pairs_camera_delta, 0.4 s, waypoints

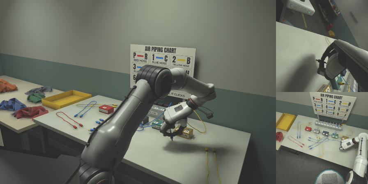R 173 230 1069, -9 85 52, -99 -1 -16, 0, tips 25 53 154, 26 81 156, 9 64 88, -14 61 79, -31 60 72. Base. Camera 596, 1 -95 -30

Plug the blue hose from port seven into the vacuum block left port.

position x=+40 y=-37 z=+51 rotation rx=+23.4 ry=+7.4 rz=+4.7 thumb thumb_x=+2 thumb_y=+14 thumb_z=-7 index index_x=+2 index_y=-14 index_z=-7 middle middle_x=+0 middle_y=-1 middle_z=+1 ring ring_x=+0 ring_y=+0 ring_z=-1 little little_x=+1 little_y=+0 little_z=+0 | base forward=-1 left=-1 turn_left=+0.0
